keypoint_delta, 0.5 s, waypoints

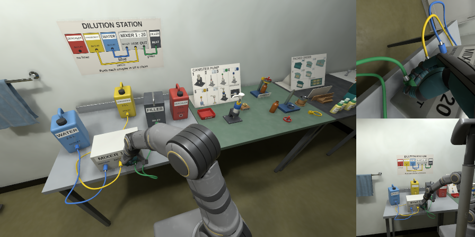R -217 611 383, 20 89 42, -90 33 -27, 12, tips 15 25 105, 20 49 105, 5 50 104. Base. Camera 658, 0 65 76, 100 0 0

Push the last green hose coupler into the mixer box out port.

R484506498516488506539485513t497522492i499491497m499496499 B500500500
